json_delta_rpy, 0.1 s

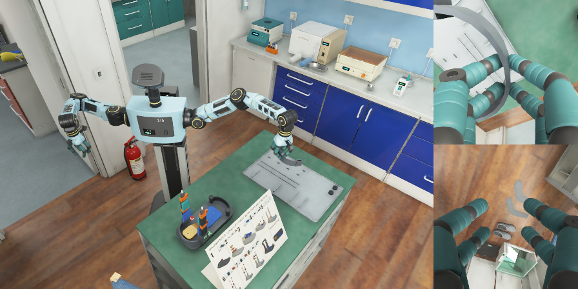R 253 -400 234, 0 0 -100, 26 97 0, 37, tips 19 -27 132, 19 27 131, -19 27 131, -19 -27 131. L 315 668 340, 0 0 -100, 29 -96 0, 0, tips 18 8 131, 19 -9 131, -19 -9 131, -19 8 131. Base. Camera 1337 426 1314, -74 -5 -67, -7 100 -1

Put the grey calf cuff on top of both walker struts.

{"base": {"forward": 14.5, "left": -4.8, "turn_left": 0.7}}
